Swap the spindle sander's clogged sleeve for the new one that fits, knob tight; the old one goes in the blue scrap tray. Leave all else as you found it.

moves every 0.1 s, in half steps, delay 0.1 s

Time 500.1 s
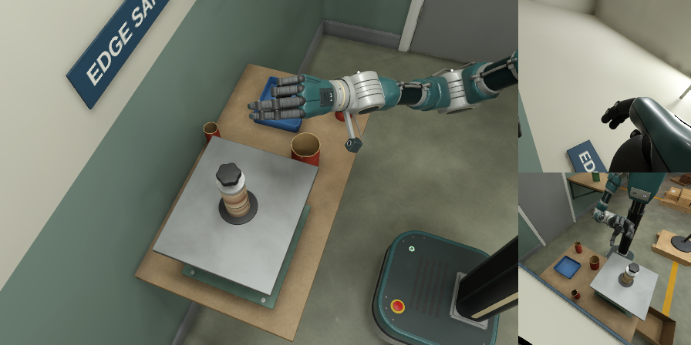C560 R488651366403522506478417449078t515501624i523594625m506593625r490540566l478539560e601707399

R467490458441536434500e408470374
R464490458444536432500e386440410
R464488456448536430500e374414444
R465490455450536429500e372394467
R469490462456532437500e391390480
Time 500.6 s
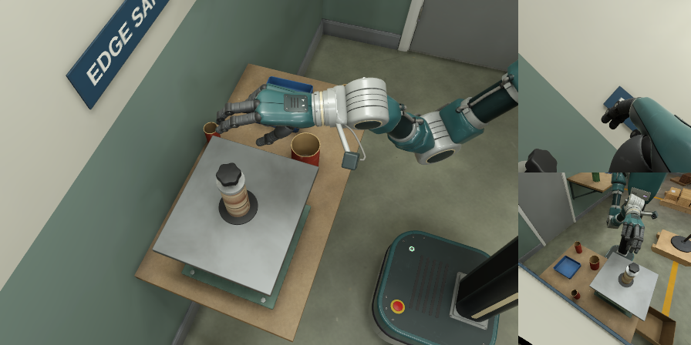C560 R479652355437578504423437505078t515501624i523594625m506593625r490540566l478539560e572690378

R475492470466524448500e418402489
R486494482479516464500e450432494
R498496492e477468499
R503498496498502496500e494492501
hold
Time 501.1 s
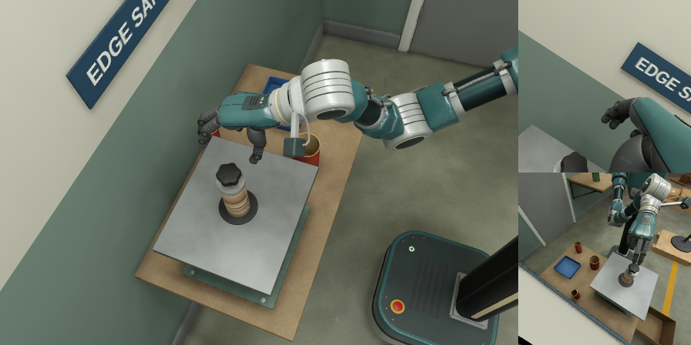C560 R476652349467594493409470529078t515501624i523594625m506593625r490540566l478539560e560676377

Rt500501500i500498500
R499506498500504496500t500505500i500494500m500495500e496494505
R496518497499514489500e488482508
R492526497499522485500t500505500i500494500m500495500e484472508
R489530497499528480500t500505500i500494500m500495500e479464504
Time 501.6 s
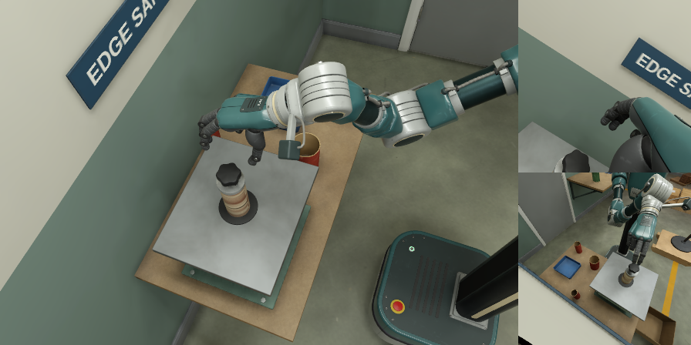C560 R475655349471596495410475535069t515505624i523588625m506589625r490540566l478539560e559673378

R488532495500528478500t500505500i500494500m500495500e478460498
R490534494500528478500t500505500i500494500m500495500e478458493
R491536496498530479500t500504500i500495500m500495500e480458492
R492542497498530479500t500504500i500495500m500495500e483460489
R494542497500526482500t500504500i500495500m500495500e486466491
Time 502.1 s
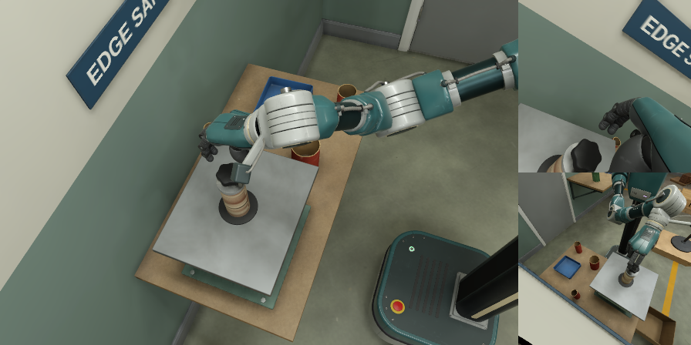C560 R473665348490600499419493558054t515511624i523579625m506582625r490540566l478539560e553662376

R496540497502520486500t500504500i500495500m500495500e489472497
R500528500502512490500t500504500i500496500m500495500e495484498
Rt500504500i500496500m500495500e498492501
R504502500500500500500t500499500i500501500m500495500
Rt500505500i500497500m500497499
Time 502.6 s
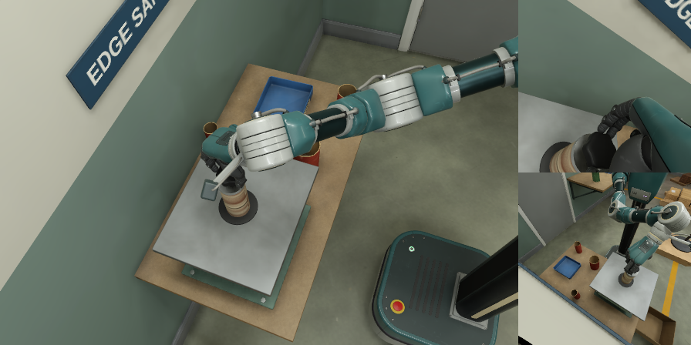C560 R472672347500600500427500568045t515516624i523575625m506575626r490540566l478539560e552658376

Rt501517497i499492498m500493497r500500498l501501498
Rt502528494i499486497m500488496r500500497
Rt502528493i499486497m500487496l501500497
Rt502529493i499484497m500485496r500500497l501500497
Rr500500497
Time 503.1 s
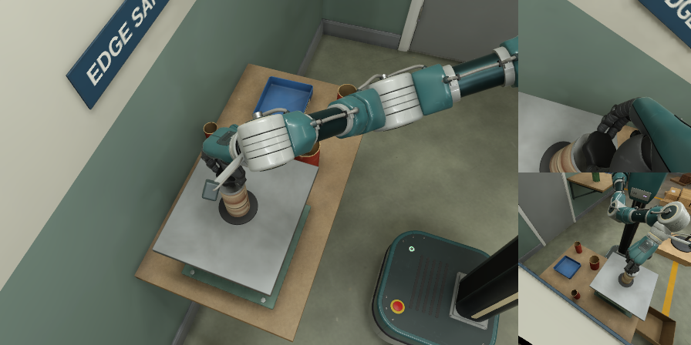C560 R472672347500600500426500568042t516518624i524574625m506574625r490540563l479539557e552659376

Rl500500498
Rr500500497l500500498
R502500499500490500500
R502500499500476500500t502529492r500501497l500501498e499502532
R502498499500462500500e500500556
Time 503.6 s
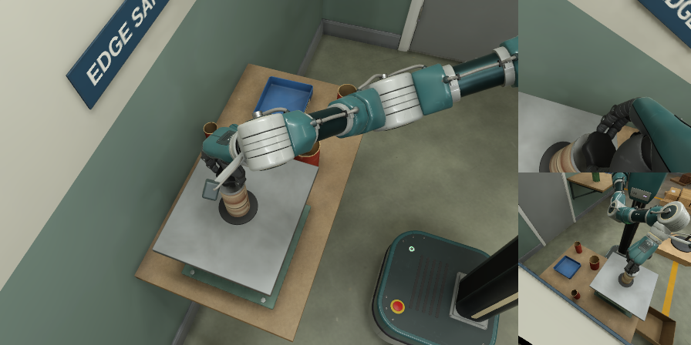C560 R472672347500600500423500564041t515517624i524573625m506574625r490540559l479540554e552659379

R503498501500452500500e499496568
R501498502500444500500r500501498l500501498e499488577
R500498500500434500500e502478587
R500498500500418500500e504462599
R500498500499402498500m500487496r499502499e509446604
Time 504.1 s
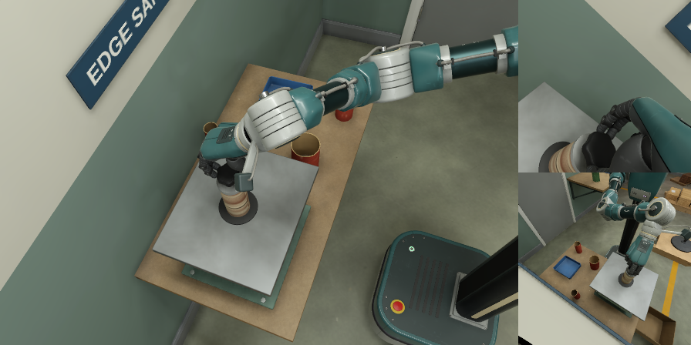C560 R472672347500600501402500519041t515517624i524573625m506573625r490542556l478541551e552654400

R501498502497394499500
R503500501497392499500e508476546
R502500499497394499500e500460527
R502498499500398500500e492444506
R501498502498414501500
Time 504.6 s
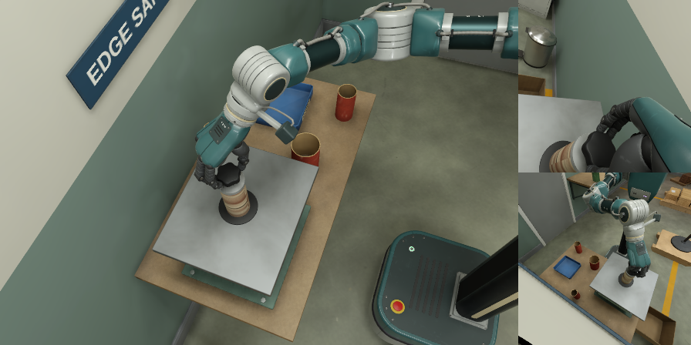C560 R472672347500600500428500431041t516518624i525573625m507574625r490543556l478541551e553643411

R501498502498450501500
hold
hold
R500500500t500526494i498486497m499488497
R500502496502500499500t500512498i499494499m500494499e496490493
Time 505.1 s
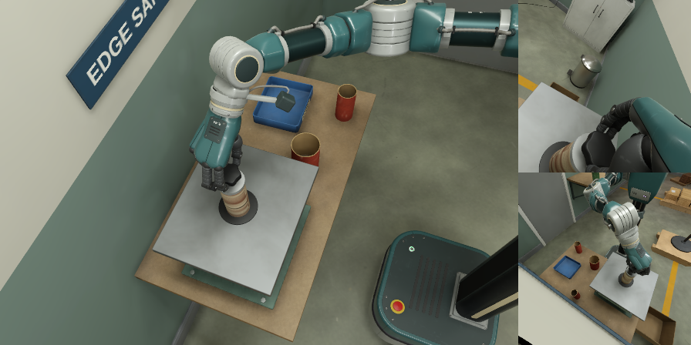C560 R472672347499600499452499412041t517518624i525573625m507574625r490543556l478541551e552642409

R497504490t500499500i500501500m501500500e494486489
R490504485m500501500e492486480
R472506481500508500500t500500499i500503500m500503500e491480469
R457504477500514500500t499501500i500503500m500504500e488470455
R456502476500516500500t499504500i500504500m500505500e485466449
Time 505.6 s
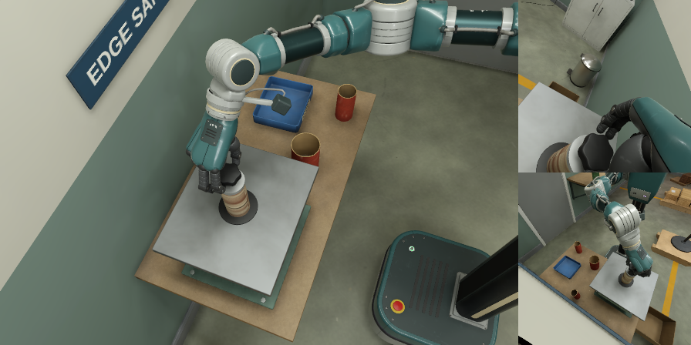C560 R468672346500600500449500414054t517506624i525575625m507575625r490543556l478541551e549636403

R465500467499518503500t499505500i500508500m500507500r500498504l500499504e486474455
R480500461499518503500t502508501i499507500r500499503l500499503e494478471
R496498457498518501500t505509501r500498507l501498506e498482483
R513498460498518501500t509509501r500500504l501500503e499482503
R527500466498518501500t512507501r500500504l500500503e504484521
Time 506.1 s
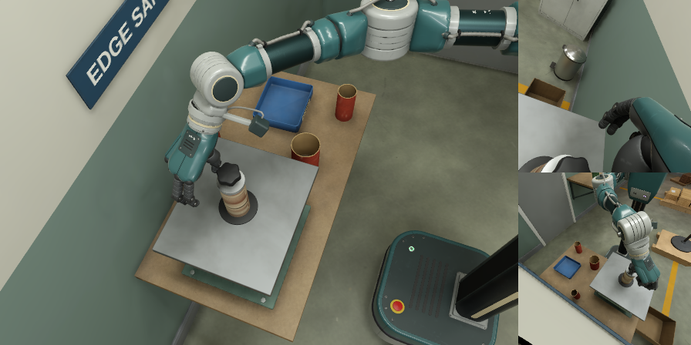C560 R461673339500600500436500423057t506511624i524583625m507583625r490541561l478540556e548629397

R538500482500520500500t515501501r500500502l500500502e508488537
R539502502500520500500t513494501r500500502
R533502521500520500500t508490501
R523502535498520501500t502488501r500500501l501500501
R509502543500518500500t497487500r500499501e512504536
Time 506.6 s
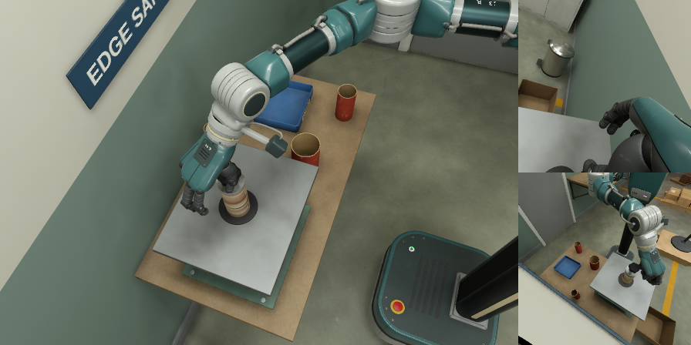C560 R469672337500600500425500434049t525519624i524584625m507583625r490541564l478540558e551626408

R494502546500518500500t495487500
R476502541500518500500t489490500r500499501
R466500534500518500500t486496500
R461500516500518500500t485505501
R458500497501518502500t485511500
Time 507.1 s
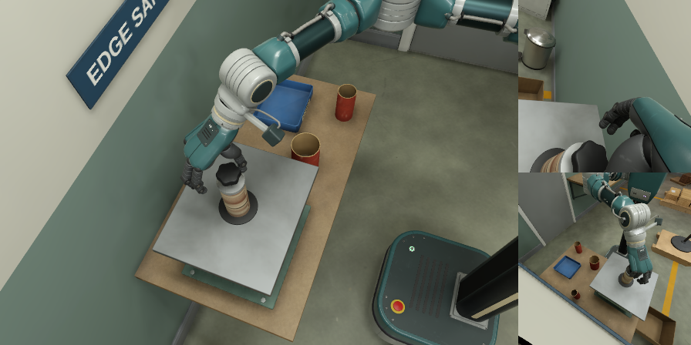C560 R465672348500600500415500448072t522497624i524584625m507583625r490540566l479540559e551626409

R467500475501516502500t492513500
R480496465501516502500t498514500
R499496462499518503500t504512500
R513496464499520503500t508509501
R526498468500518500500t511503501
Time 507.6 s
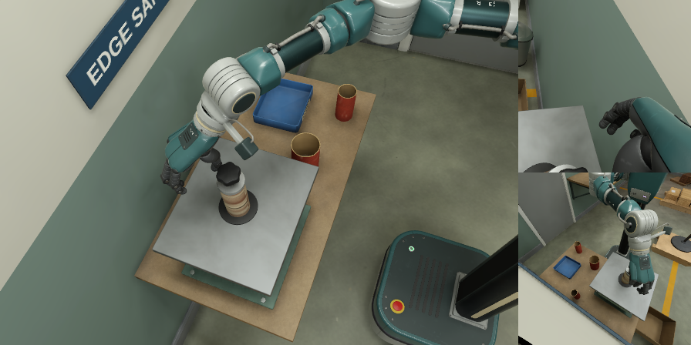C560 R458672343499600500408499462052t504516623i524584625m507583625r490540566l479540559e549624402

R538500478500518500500t511496502
R541504497500520500500t512489502
R541504517500520500500t508483502e509502534
R528506537500520500500t503480501e510508537
R513504547500518500500t496480501e510508533
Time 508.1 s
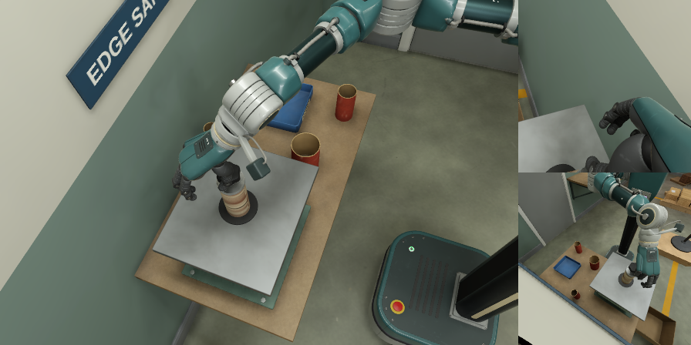C560 R466672341500600500403500477049t524520624i524584625m507583625r490540566l479540559e551622407

R497502551500518500500t494484500
R483502549502518499500t490491500
R471502535502518499500t489502501
R463502519501518502500t487509501
R461502498501518502500t488515500
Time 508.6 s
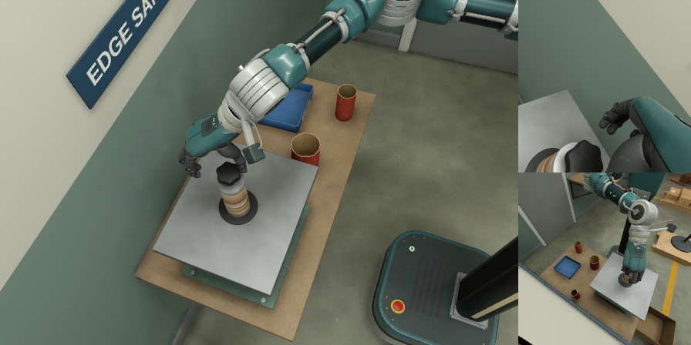C560 R464672352501600500400501494075t518493623i524584625m507583625r490540566l479540559e551623408

R467502479501518502500t495517500
R482498464501518502500t501515500
R498496461499518503500t507511501
R516496460499518503500t510506501
R528498467501520502500t511498501
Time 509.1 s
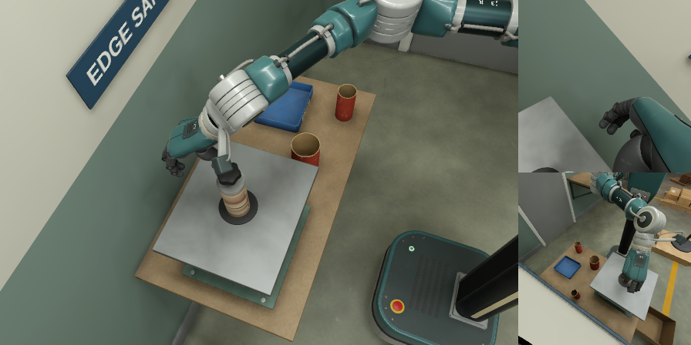C560 R457672348500600500400500509048t505520622i524584625m507583625r490540566l479540559e548622399

R539502480500520500500t511491502e501506502
R545504495500518500500t509483503e502512517
R544504515500518500500t503478503
R535506533500518500500t496477502
R519504546500518500500t493482500
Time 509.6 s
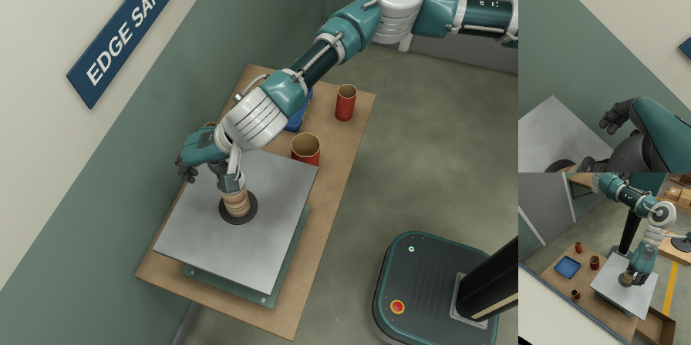C560 R466671345499600499403500525054t527514624i524584625m507583625r490540566l479540559e549622402

R503504550502518499500t488490499
R487502545502518499500t487500500
R475500538503518501500t487508500
R465500523501518502500t491514500
R462500501501520502500t499516500
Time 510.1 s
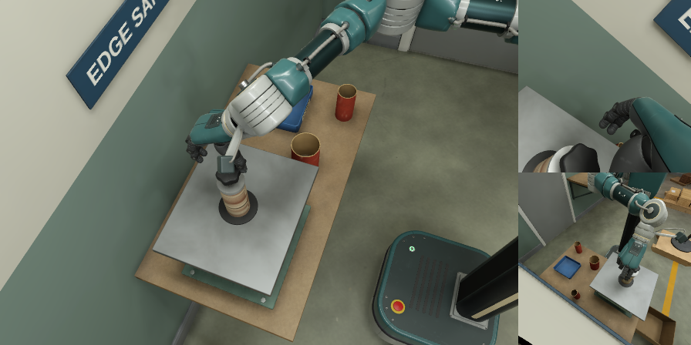C560 R465671357500600500409500540071t509497623i524584625m507583625r490540566l479540559e550623403

R471500479501520502500t504513500
R484498465501518502500t508510501
R501498459500518500500t511505501
R514500457500518500500t512499502
R529500456501518502500t511491502
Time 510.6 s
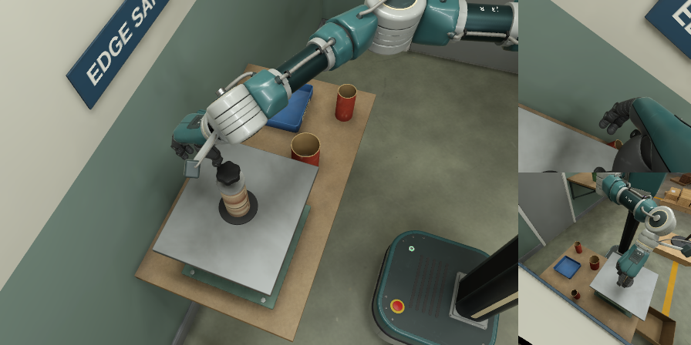C560 R459671353500600500416500555045t510524622i524584625m507583625r490540566l479540559e547623390

R543502457501518502500t508485502e500492482
R560500478500518500500t501483501
R565494500500518500500t498488500
R544494511500512500500t496497500
R518496504t495501500
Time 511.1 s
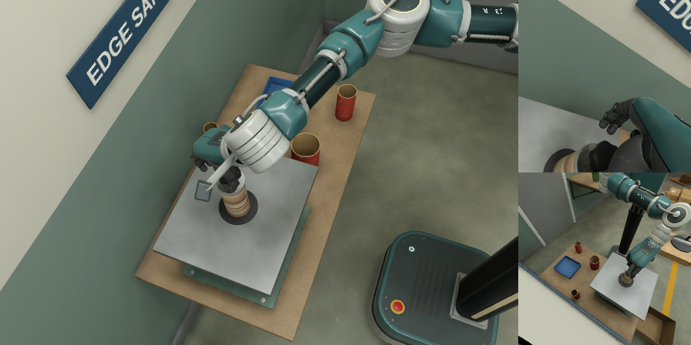C560 R471671347500600500426500567061t520508624i524584625m507583625r490540566l479540559e548620393

hold
Rt498502500
hold
hold
hold
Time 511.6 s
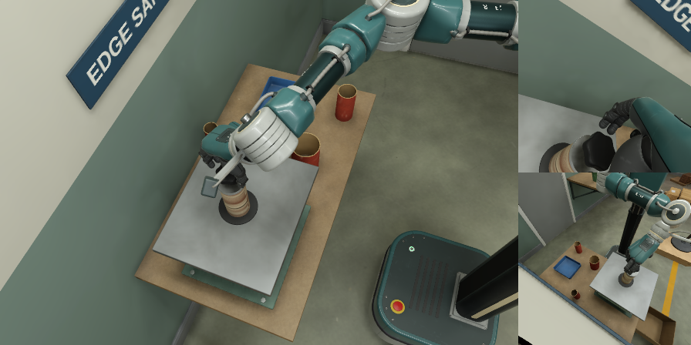C560 R472671347500600500426500568058t515510624i524584625m507583625r490540566l479540559e548620393

R504498498
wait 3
Rt500505500i500495500m499495500
hold
R503500501t500505500i500495500m500495500
Rt500504500i500495500m500495500
Rt500504500i500495500m500495500
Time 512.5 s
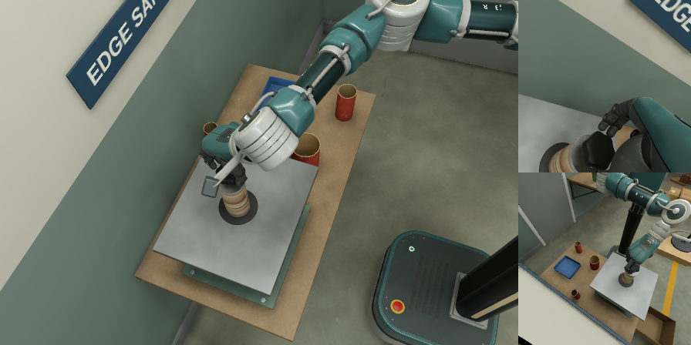C560 R472671348500600500426500568047t515515624i524578625m506577625r490540566l479540559e548620393

Rt500504500i500495500m500495500
Rt500499500i500495500m500500499
Rt500504499i500498499m500498499
Rt500511498i499496499m500495498r500500498l500500498
Rt501519497i499493498m500492498r500500497
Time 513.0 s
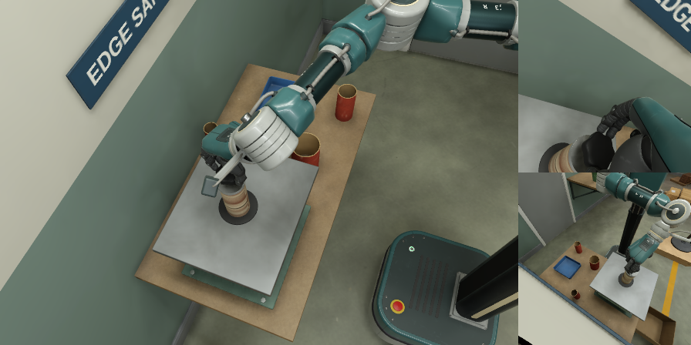C560 R472671348500600500426500568044t515516624i524574625m506575625r490540565l479540559e548620393

R502498499500478500500m500492498l501500497
R502498499500440500500i499491499m500491498r500500497
R503498501500412500500m500490498r500500497l501501498e518500583
R503498501500402500500l500500498
R502498499500400500500t502517497r500500497l500500498
